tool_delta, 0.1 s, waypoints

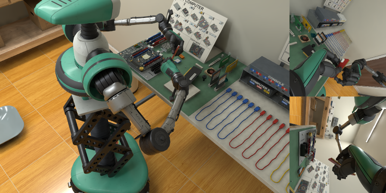R 128 922 1075, 26 26 93, -89 -32 34, 12, tips 14 28 125, 15 66 125, 6 44 71, -10 41 64, -21 39 58. L 153 873 1106, -18 25 -95, -93 -35 9, 1, tips 15 -39 124, 23 -55 125, 6 -55 125, -10 -42 56, -22 -41 51. Base. Camera 1964, -1 74 67, 100 1 0

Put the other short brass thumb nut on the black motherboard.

R500500489501501500499t501500499i500500500m500500502r500500501l500500502 L500500500500501499499t502483494i499508497m499508496r500500500l501500501 B500500500
